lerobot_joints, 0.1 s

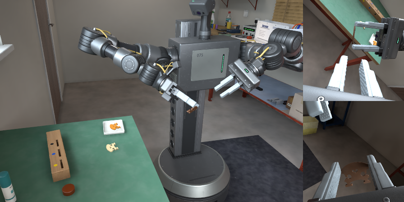R joints -27 114 22 131 -5 -11 -109, 546 -321 175, 76 56 -34, 64 -56 53, 47. L joints 96 -1 -64 69 -64 18 -69, 545 -221 216, -9 -81 -58, -82 -28 50, 22. Torso joints 558. Camera 1206 -671 518, -87 26 -41, 27 96 2
{"right_j1.pos": -27.4, "right_j2.pos": 113.8, "right_j3.pos": 22.4, "right_j4.pos": 130.5, "right_j5.pos": -5.3, "right_j6.pos": -11.3, "right_j7.pos": -108.6, "right_grip.pos": 43, "left_j1.pos": 96.5, "left_j2.pos": -0.6, "left_j3.pos": -63.9, "left_j4.pos": 68.5, "left_j5.pos": -63.9, "left_j6.pos": 18.3, "left_j7.pos": -68.8, "left_grip.pos": 20, "t1.pos": 558.4}

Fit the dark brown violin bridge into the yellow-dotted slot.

{"right_j1.pos": -29.0, "right_j2.pos": 114.8, "right_j3.pos": 23.6, "right_j4.pos": 129.5, "right_j5.pos": -2.6, "right_j6.pos": -6.2, "right_j7.pos": -114.9, "right_grip.pos": 37, "left_j1.pos": 93.6, "left_j2.pos": -2.5, "left_j3.pos": -61.0, "left_j4.pos": 69.5, "left_j5.pos": -62.9, "left_j6.pos": 10.7, "left_j7.pos": -62.2, "left_grip.pos": 20, "t1.pos": 559.4}
